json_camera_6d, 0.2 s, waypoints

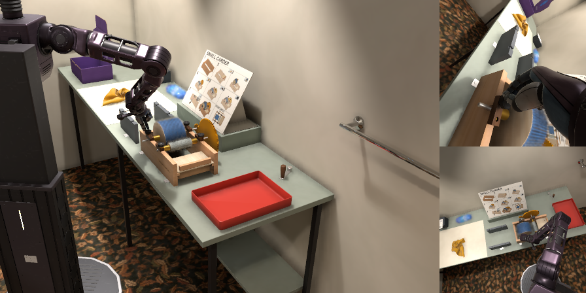R -312 -76 1903, 31 80 51, -23 -46 86, 0, tips 23 41 100, 20 52 105, 6 53 106, -8 35 51, -18 33 47. Base. Camera 963, 1 -88 -47
{"arm": {"position": [-0.312, -0.076, 1.903], "rotation": [-0.922, 0.385, -0.043, -0.230, -0.456, 0.860], "gripper": 0.000, "thumb": [0.023, 0.041, 0.100], "index": [0.020, 0.052, 0.105], "middle": [0.006, 0.053, 0.106], "ring": [-0.008, 0.035, 0.051], "little": [-0.018, 0.033, 0.047]}, "base": [0.000, 0.000, 0.000]}

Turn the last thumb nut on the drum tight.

{"arm": {"position": [-0.308, -0.079, 1.898], "rotation": [-0.916, 0.399, -0.046, -0.240, -0.451, 0.860], "gripper": 0.019, "thumb": [0.012, 0.023, 0.105], "index": [0.020, 0.054, 0.105], "middle": [0.006, 0.055, 0.105], "ring": [-0.008, 0.034, 0.054], "little": [-0.018, 0.034, 0.048]}, "base": [0.000, 0.000, -0.001]}
